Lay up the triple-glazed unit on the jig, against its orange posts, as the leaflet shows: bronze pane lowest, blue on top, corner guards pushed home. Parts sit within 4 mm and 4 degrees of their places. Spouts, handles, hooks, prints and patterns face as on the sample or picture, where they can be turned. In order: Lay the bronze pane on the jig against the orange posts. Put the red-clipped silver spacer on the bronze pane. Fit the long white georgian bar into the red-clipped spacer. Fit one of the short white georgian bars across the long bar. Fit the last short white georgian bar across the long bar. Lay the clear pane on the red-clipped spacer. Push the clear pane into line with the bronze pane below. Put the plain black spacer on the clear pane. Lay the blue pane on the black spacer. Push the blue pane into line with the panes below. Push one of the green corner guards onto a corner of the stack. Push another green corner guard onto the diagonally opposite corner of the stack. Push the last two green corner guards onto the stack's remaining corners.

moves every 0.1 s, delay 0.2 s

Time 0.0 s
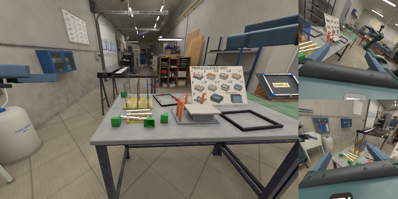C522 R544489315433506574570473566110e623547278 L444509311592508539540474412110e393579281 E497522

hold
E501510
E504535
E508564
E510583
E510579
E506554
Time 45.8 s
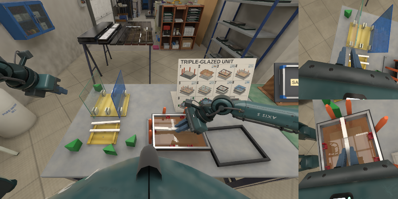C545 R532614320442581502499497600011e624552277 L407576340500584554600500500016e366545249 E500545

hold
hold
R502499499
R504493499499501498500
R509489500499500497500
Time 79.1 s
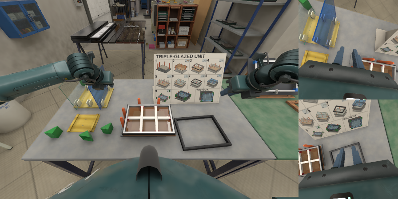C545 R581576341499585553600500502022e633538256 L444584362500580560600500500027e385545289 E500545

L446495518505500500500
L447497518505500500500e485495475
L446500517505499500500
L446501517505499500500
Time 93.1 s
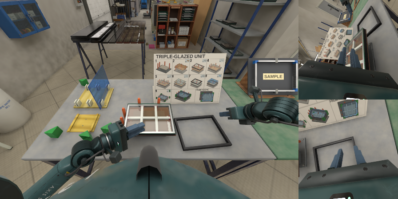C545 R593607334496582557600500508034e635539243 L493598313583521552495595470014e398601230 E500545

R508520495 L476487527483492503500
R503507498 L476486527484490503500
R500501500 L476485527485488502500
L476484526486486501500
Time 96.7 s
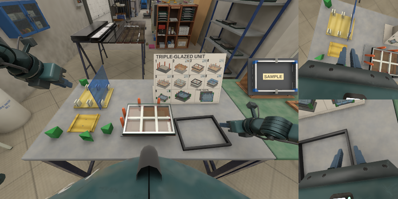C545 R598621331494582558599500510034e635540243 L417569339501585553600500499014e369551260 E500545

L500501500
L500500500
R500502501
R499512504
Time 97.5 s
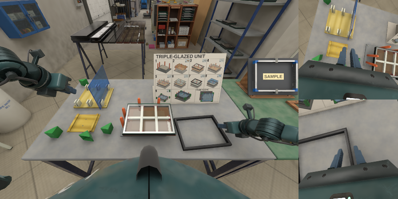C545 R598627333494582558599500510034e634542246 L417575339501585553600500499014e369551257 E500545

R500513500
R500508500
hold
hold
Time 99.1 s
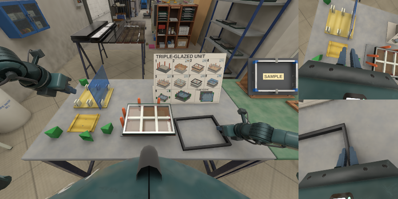C545 R598634334494581558599500511010e634546250 L417575339501585553600500499014e369551257 E500545

R500461501
R500452500500501501500
R498448500500502501500
R496448501
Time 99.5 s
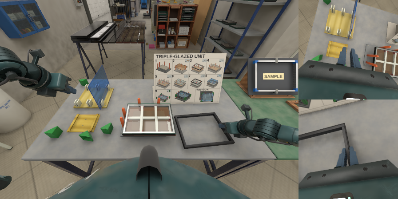C545 R598623334494581558599499511010e635541244 L417575339501585553600500499014e369551257 E500545

R488452501500501500500
R476457502500502500500
R463468502
R454480503500501500500
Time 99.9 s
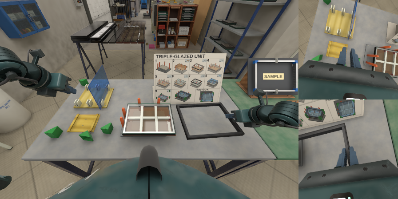C545 R595602334495582558600500508010e635538240 L417575339501585553600500499014e369551257 E500545

R449488503500501500500e496510541
R448492503e492508547
R447494502500501501500
R447496502500501501500 L500500500
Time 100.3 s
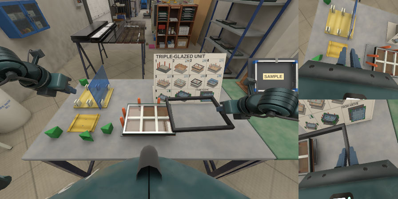C545 R578595335497582558600499506010e634541251 L417575339501585553600500499014e369551257 E500545

R448501502500501501500
R449507503500501500500
R450515502500501500500
R453523502500501501500e463518544
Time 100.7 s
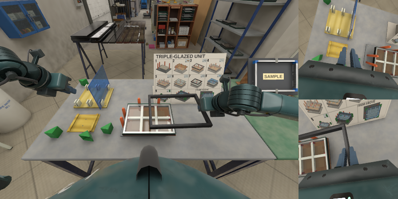C545 R556593336498581558600500505010e626545273 L417575339501585553600500499014e369551257 E500545

R459527501500501501500
R465525502500501501500
R475518501
R488509500
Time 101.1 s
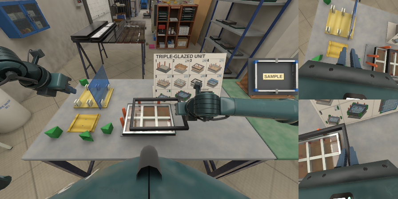C545 R535603336499581558600500502010e608555295 L417575339501585553600500499014e369551257 E500545

hold
hold
R501499500500500500500
hold
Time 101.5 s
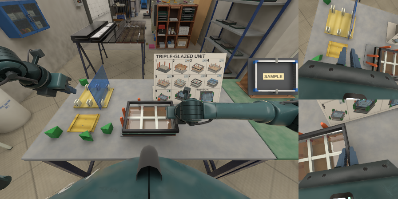C545 R530606337499581558600500502010e605557296 L417575339501585553600500499014e369551257 E500545

hold
hold
R497505502
R495511504
R495511504501501500500
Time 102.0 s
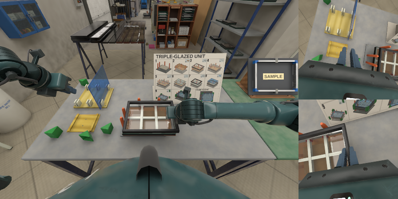C545 R530606337499581558600500502010e605557296 L417575339501585553600500499014e369551257 E500545

R496506504
R498503502500500501500
R499501501
hold
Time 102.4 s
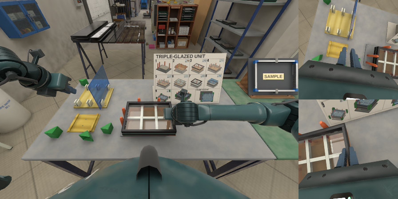C545 R528610338500581559600500501010e603560298 L417575339501585553600500499014e369551257 E500545

hold
R500500500500500500514
hold
hold
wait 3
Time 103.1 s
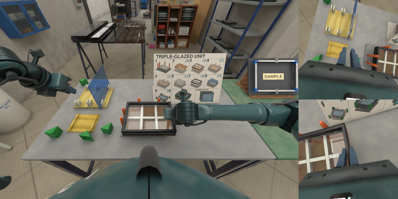C545 R528610338499581558600500501018e603560297 L417575339501585553600500499014e369551257 E500545

R500494500
R500484500
R500478500
R500477500
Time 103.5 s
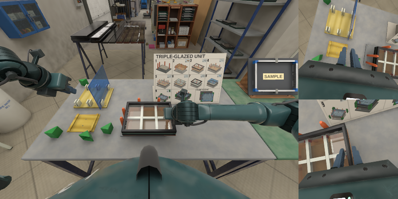C545 R528609338499581558600500501024e603559297 L417575339501585553600500499014e369551257 E500545

R500483500
R500491500
hold
hold
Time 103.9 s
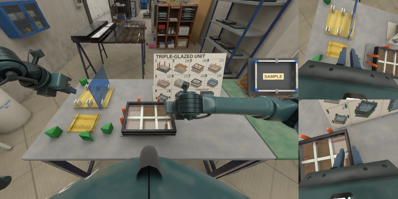C545 R528601338499581558600500501024e604556298 L417575339501585553600500499014e369551257 E500545

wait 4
R499501500
hold
hold
hold
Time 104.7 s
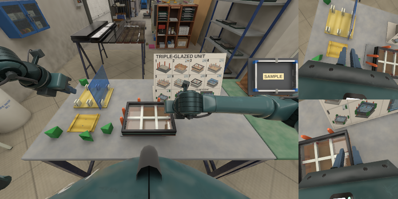C545 R528600338499581558600500501024e603555299 L417575339501585553600500499014e369551257 E500545

R515493501 L500503519504499500512
R531486501499500500500e528484480 L501507538507499500500
R541481502e535479472 L502509551509499499500
R544479502499500500500 L502509555511499499500
R546479501498500500500 L502508556511499499500
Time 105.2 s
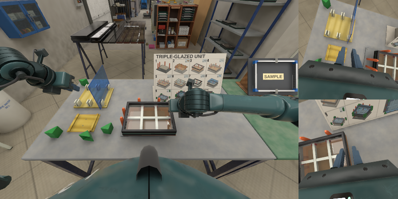C545 R534597339499581558600500501024e609553295 L417577347500582557600500499024e371555262 E500545

R546479501 L503507556511499499500
R547479501498500500500 L503506551511499499500
R547479502 L503506542509499500500
R546479502499500500500 L501503525506500500500
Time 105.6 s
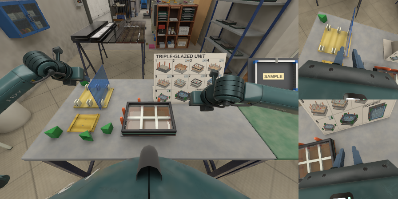C545 R553589339499583556600500501024e623545279 L418580370501573569600498501026e378564273 E500545

R545479502499500500500 L500500510
R540481501
R534484501499500500500 L500500500
R520491501
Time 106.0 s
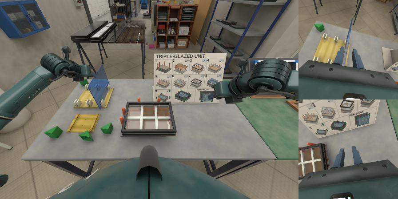C545 R572580340499584555600500502024e631540262 L418582381501566575600498500026e383567278 E500545

hold
hold
hold
hold
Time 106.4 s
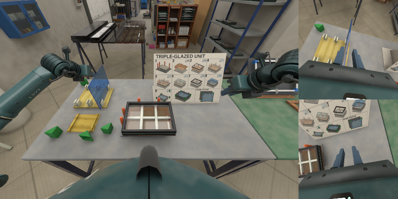C545 R582575340499584554600501502024e633539256 L418582382501566575600498501026e383567278 E500545

L500508510
R500500500 L500517518
L500520515
L500517507
